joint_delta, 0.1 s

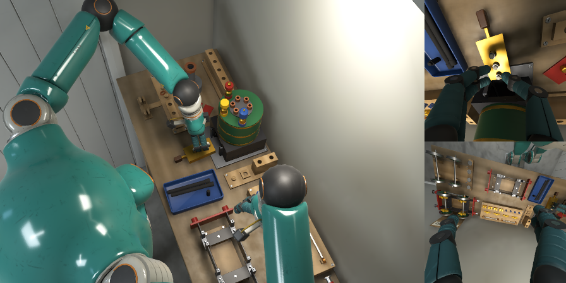R joints 126 98 -73 120 128 -109 -34, 295 -302 405, 1 -1 -100, 0 100 -1, 126, tips 0 -75 146, 12 74 147, -12 74 147. L joints 103 55 -105 112 -92 49 136, 431 95 65, 9 -19 -98, 54 83 -11, 18, tips 0 19 146, 12 -16 147, -12 -16 146. Torso joints 472. Base. Camera 30 -445 1277, 31 38 -87, 80 -61 2

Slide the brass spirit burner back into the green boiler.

Ri500500500m500500500 L511511493550461511535502t500500500i500498500m500498500 B500500500
